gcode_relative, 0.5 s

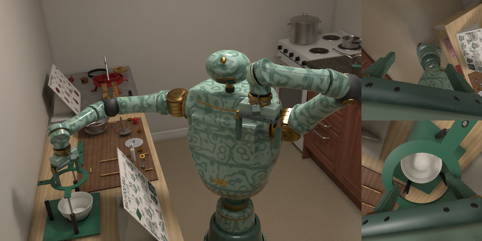R 460 -552 218, 0 0 -100, 100 -5 0, 100. L 356 233 545, 7 0 -100, 0 -100 0, 110. Base. Camera 1330 595 1168, -74 -48 -47, -52 85 -6

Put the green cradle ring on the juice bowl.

T1 G91 G1 X-0.3 Y-2.7 Z-12.7 A4.5 B0.0 C-0.3 S105.4
